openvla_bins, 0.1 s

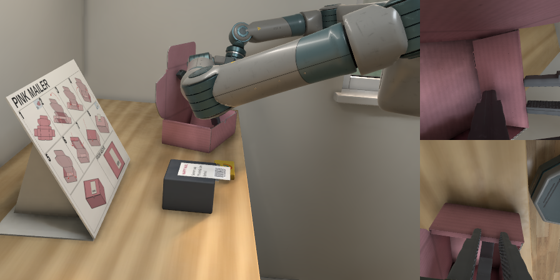R 41 -116 1600, -25 96 -15, 93 19 -33, 30. L 19 -62 1567, 17 58 80, 33 -80 51, 0. Base. Camera 475, 8 -95 -31

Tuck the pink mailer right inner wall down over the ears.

128 128 128 128 128 128 60 129 129 132 130 128 127 0 128 128 128
